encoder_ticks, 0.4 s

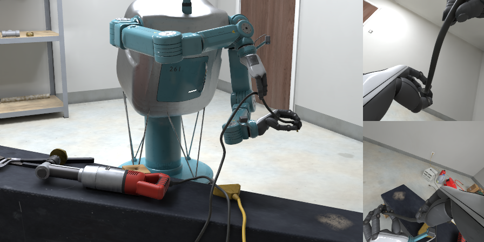R joints 113 -2 -84 96 54 -99 122, 573 111 722, -2 31 -95, 91 -38 -15, 0, tips 12 39 125, 20 40 122, 3 53 127. L joints 41 2 -44 77 -90 -107 155, 608 228 610, 85 52 -10, 43 -78 -47, 17, tips 14 -30 124, 30 -58 123, 3 -65 125. Torso joints 14. Camera 1961 -900 1101, -86 43 -27, 45 89 0
3339,2023,1095,3137,2667,925,3438,0,12,39,125,20,40,122,3,53,127,2515,2070,1547,2925,1025,827,3809,17,14,-30,124,30,-58,123,3,-65,125,14

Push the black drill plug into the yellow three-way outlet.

3349,2024,1085,3136,2677,934,3445,53,15,6,124,23,83,126,4,87,125,2515,2070,1547,2923,1026,827,3811,0,22,-72,103,20,-38,114,5,-41,114,15
